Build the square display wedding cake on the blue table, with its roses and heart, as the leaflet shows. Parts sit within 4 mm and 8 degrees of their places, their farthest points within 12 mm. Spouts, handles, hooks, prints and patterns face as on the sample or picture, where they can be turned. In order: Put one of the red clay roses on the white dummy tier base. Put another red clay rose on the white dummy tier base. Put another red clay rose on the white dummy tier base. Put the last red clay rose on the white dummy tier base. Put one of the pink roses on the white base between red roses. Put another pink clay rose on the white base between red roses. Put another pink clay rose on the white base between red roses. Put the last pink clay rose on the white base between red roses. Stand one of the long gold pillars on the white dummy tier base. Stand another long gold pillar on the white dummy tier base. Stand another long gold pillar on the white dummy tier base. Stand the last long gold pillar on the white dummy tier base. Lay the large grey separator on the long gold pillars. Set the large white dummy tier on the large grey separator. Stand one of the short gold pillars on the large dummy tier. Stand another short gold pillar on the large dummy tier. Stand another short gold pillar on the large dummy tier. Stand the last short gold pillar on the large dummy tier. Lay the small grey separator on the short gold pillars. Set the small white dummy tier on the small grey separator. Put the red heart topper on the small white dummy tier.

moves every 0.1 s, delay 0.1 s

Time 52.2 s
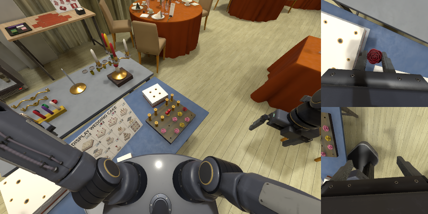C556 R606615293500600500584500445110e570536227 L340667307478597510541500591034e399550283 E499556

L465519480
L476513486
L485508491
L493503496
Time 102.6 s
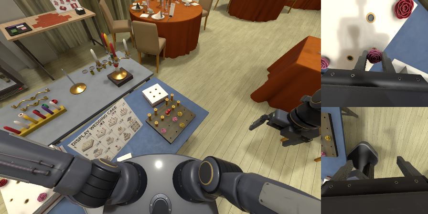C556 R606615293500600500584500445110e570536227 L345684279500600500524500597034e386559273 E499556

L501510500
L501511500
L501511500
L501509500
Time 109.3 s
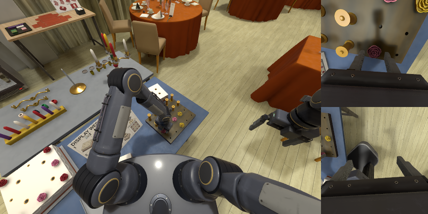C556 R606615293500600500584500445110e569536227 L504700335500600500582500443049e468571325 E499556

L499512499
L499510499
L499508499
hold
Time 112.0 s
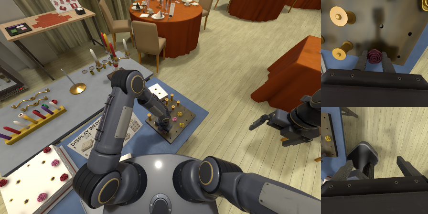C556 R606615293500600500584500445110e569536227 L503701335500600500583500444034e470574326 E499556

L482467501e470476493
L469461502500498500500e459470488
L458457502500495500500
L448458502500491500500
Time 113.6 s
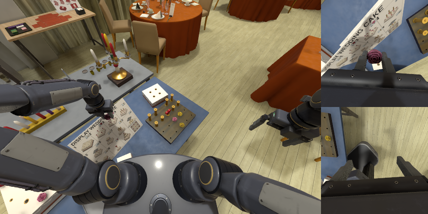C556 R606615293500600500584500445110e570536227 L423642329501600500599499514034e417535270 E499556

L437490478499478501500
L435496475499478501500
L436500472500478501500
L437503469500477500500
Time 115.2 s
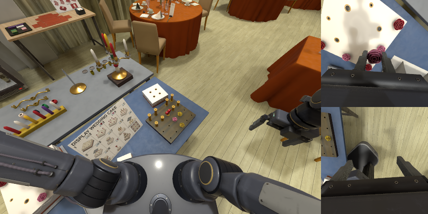C556 R606615293500600500584500445110e570536227 L333661271501600500522500598034e393550270 E499556

L461524449500481501500
L463523448500482501500
L465522449500483501500
L472519457500489501500
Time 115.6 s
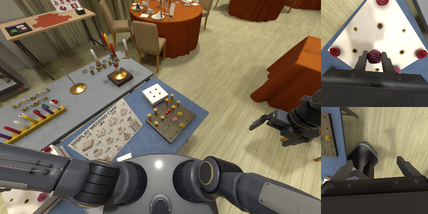C556 R606615293500600500584500445110e570536227 L317671250500600500495500600034e380564265 E499556

L477516463
L485511474500499500500
L490506483
L496502493
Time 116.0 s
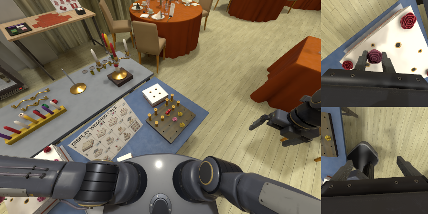C556 R606615293500600500584500445110e570536227 L308678236501600500487500599034e372577258 E499556

hold
L501499500
hold
L501500500
L502503501
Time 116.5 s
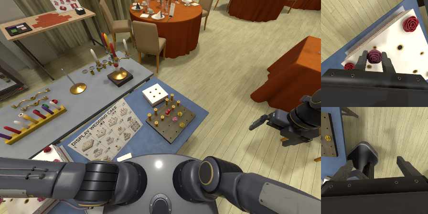C556 R606615293500600500584500445110e570536227 L307678235500600500487500599034e371579257 E499556

L502507501
L501511501
L501513501
L501512500
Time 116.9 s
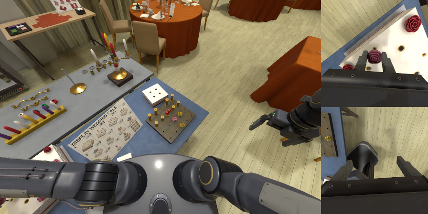C556 R606615293500600500584500445110e570536227 L308682235500600500487500599034e370581257 E499556

L501510500500499501500
L500509500
L501510500
L501511500
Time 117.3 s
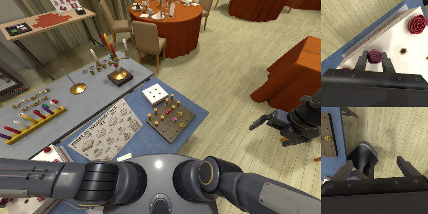C556 R606615293500600500584500445110e570536227 L307686235500600500487500599034e369583257 E499556

L501511500
L501510500
L501507500
L501505500
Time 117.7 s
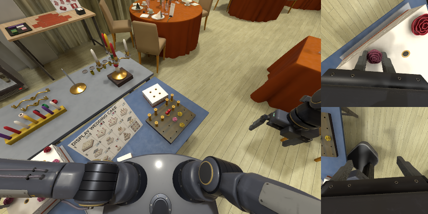C556 R606615293500600500584500445110e570536227 L308690235500600500487500599034e368586257 E499556

hold
hold
L501502500
L501500500500500500515
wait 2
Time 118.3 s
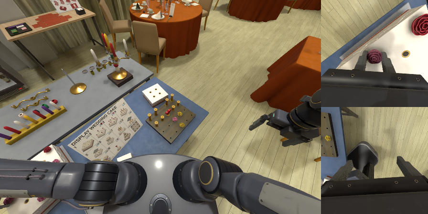C556 R606615293500600500584500445110e570536227 L308690235500600500487500599034e368586257 E499556

hold
hold
hold
L501498499
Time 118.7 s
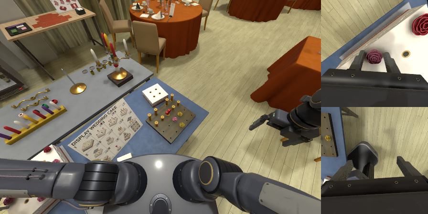C556 R606615293500600500584500445110e570536227 L308690236500600500487500599049e368586257 E499556

L501494499
L500489500
L500485500
L502483501
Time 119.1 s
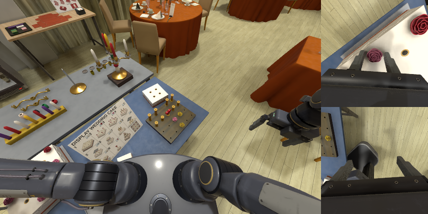C556 R606615293500600500584500445110e570536227 L308688235500600500487500599049e368585257 E499556

L507480507
L513478515500501500500
L521473526500503500500
L530469534500505500500
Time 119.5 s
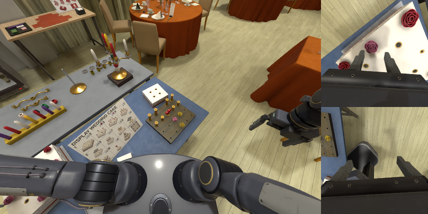C556 R606615293500600500584500445110e570536227 L311680239499600500488500599049e371577259 E499556

L537469542500510500500
L540472543500514499500
L543472545500517499500
L543473544500517499500
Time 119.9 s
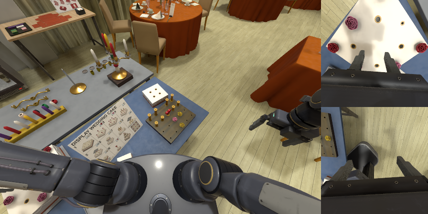C556 R606615293500600500584500445110e570536227 L326668256500600500503500600049e383560266 E499556

L544473544500517500500
L545473544500517500500
L546473542500518500500
L546474541500518499500
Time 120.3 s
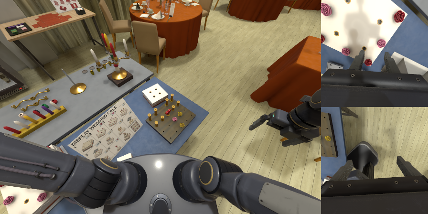C556 R606615293500600500584500445110e570536227 L344657274499600500527500596049e398545267 E499556

L547476540500518499500
L549478540500518499500
L551483540500518499500
L552489539500518499500
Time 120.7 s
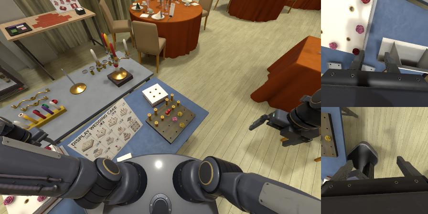C556 R606615293500600500584500445110e570536227 L363647291499600500551500586049e412536262 E499556

L554494539500519500500
L554497538500519500500
L555499537500519499500
L555500535500519499500
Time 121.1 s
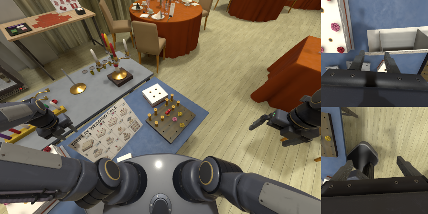C556 R606615293500600500584500445110e570536227 L385645307499600500572501569049e416534258 E499556

L557500535501520500500
L557500533501519500500
L558500531500519499500
L560501531500519499500
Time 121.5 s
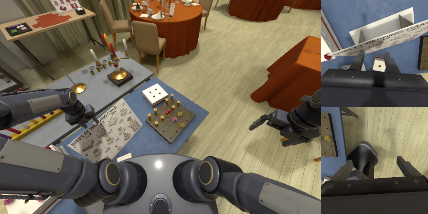C556 R606615293500600500584500445110e570536227 L409645322499600500589501546049e416534262 E499556

L560505529500519499500
L559509527500519499500
L558515525500519499500
L558520525501518500500
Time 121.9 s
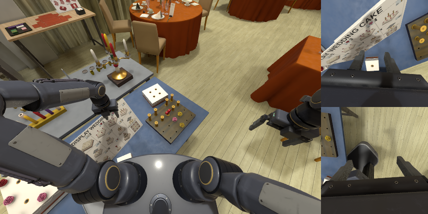C556 R606615293500600500584500445110e570536227 L433648333500600500598501520049e417537275 E499556

L557524522501517500500
L556526521501517499500e518519549
L557528519500518499500
L556527518500517499500
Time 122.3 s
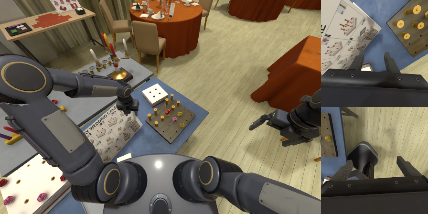C556 R606615293500600500584500445110e569536227 L457658343500600500600500495049e423543295 E499556

L557528517500517500500
L557528516501517500500
L557528514501517500500
L557527513501516499500
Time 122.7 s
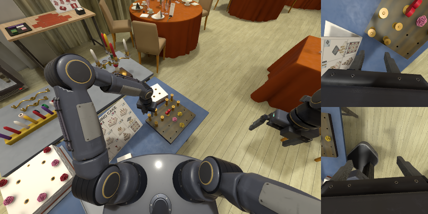C556 R606615293500600500584500445110e569536227 L481670350499600500595501470049e437554314 E499556

L557527513501516499500
L557527512500516499500
L555527510500516500500e538539520
L553527509501514500500
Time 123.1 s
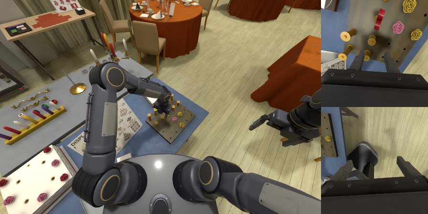C556 R606615293500600500584500445110e569536227 L505682355500600499586500449049e455567325 E499556

L546525507501509499500
L536521506
L524514504
L516510502
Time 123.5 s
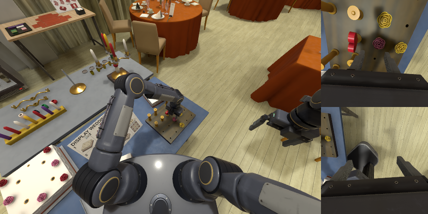C556 R606615293500600500584500445110e569536226 L523692358500600500580500440049e469582329 E499556

L507504501
hold
hold
L499499499
L499500499
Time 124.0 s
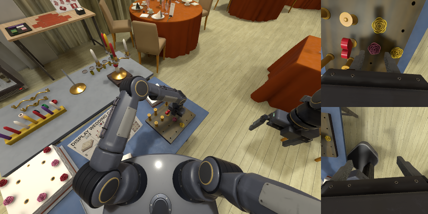C556 R606615293500600500584500445110e569536226 L526694359500600500580500440049e473585330 E499556

L499506499
L499513499
L499517499
L499518499
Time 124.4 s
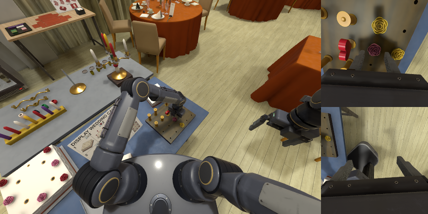C556 R606615293500600500584500445110e569536227 L526697359500600500580500440049e473587330 E499556

L499515500
L499512499
L500511499
L500510499
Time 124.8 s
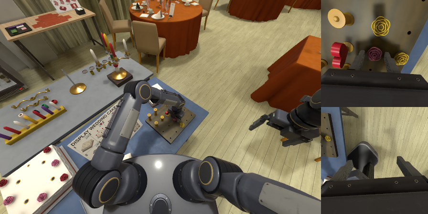C556 R606615293500600500584500445110e569536226 L526704359500600500580500440049e475591331 E499556

L499506499
L499501500
hold
L499499499500500500481
hold
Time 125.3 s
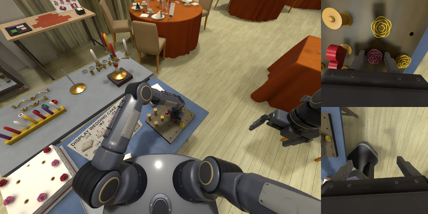C556 R606615293500600500584500445110e569536226 L526706359500600500580500440049e476594331 E499556

hold
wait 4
L500499499500500500495
hold
hold
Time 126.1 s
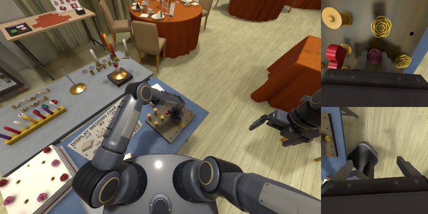C556 R606615293500600500584500445110e569536226 L526706359500600500580500440034e476594331 E499556

hold
L499496500
L499491500
L499483499
L498477499
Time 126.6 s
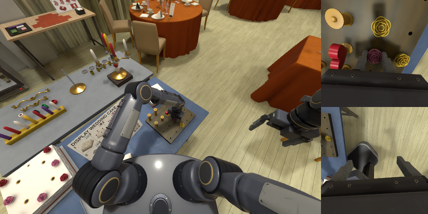C556 R606615293500600500584500445110e569536226 L526704359500600500580500440034e475593331 E499556

L490473498
L480470496500499500500
L467465493500497500500e469465495
L457461491500494500500e461461492
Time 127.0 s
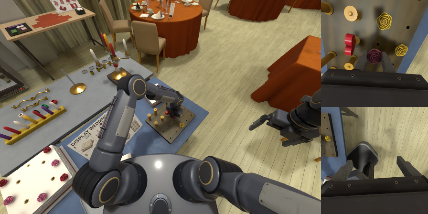C556 R606615293500600500584500445110e569536226 L521692358500600501581500441034e471583330 E499556

L449462490500490500500
L444465489499487500500
L442468488499485501500
L442470487499484501500
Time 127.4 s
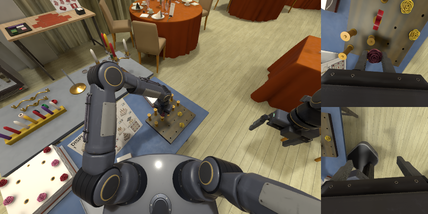C556 R606615293500600500584500445110e569536227 L500677354501600500589500454034e454566324 E499556

L442471486500484500500
L441471485500484500500
L442471485500485500500
L441470485499484500500
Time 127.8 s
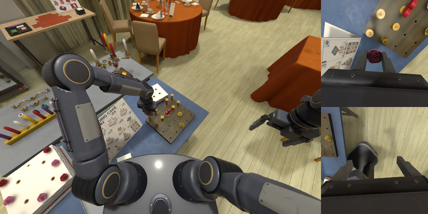C556 R606615293500600500584500445110e569536227 L477665349500600501597500475034e437553313 E499556

L442470484499484500500
L442470483499484501500
L444471483500484501500
L443472482500484501500
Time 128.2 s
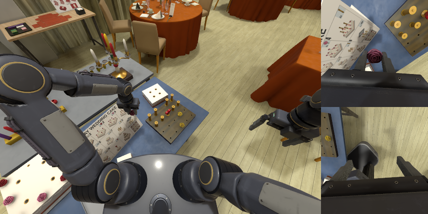C556 R606615293500600500584500445110e570536227 L453653342500600500600500497034e423543295 E499556

L442472481500484500500
L443474481500484500500
L442478480500483500500
L439483479499482501500
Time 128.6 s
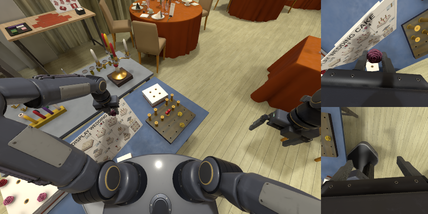C556 R606615293500600500584500445110e570536227 L429642335500600501598500521034e417537275 E499556

L439490478499483501500
L438494477500483500500
L440498476500483500500
L440501475500482501500
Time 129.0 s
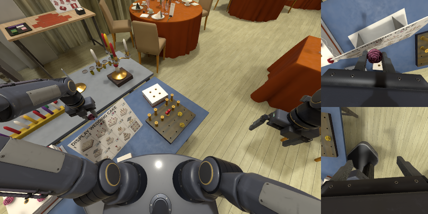C556 R606615293500600500584500445110e570536227 L404638325501600500590499544034e416535263 E499556

L440506475500482501500
L440511474500482501500
L443517474500483500500
L443521474500483500500
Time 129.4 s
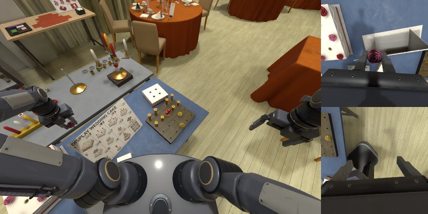C556 R606615293500600500584500445110e570536227 L379641315500600500575500566034e414535262 E499556

L443524474500483501500
L444525473500484501500e474517516
L447526473500484501500
L447526472500484500500
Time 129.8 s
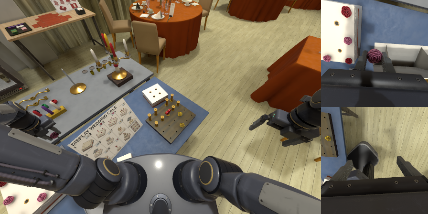C556 R606615293500600500584500445110e570536227 L356651304500600500558500581034e406541269 E499556

L447526472500484500500
L446526471500484501500
L446526471500484501500
L448526471500484501500
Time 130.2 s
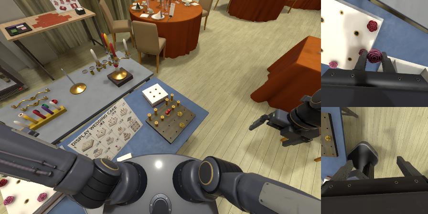C556 R606615293500600500584500445110e570536227 L334663293500600500538500593034e393552274 E499556

L450525471500484501500
L452524471500485501500
L459520475500490501500
L466517479
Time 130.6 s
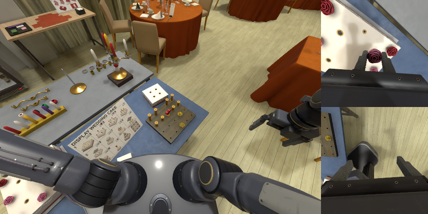C556 R606615293500600500584500445110e570536227 L314673281500600500517500599034e379568275 E499556

L477511486
L486507490
L494502496
L498500499
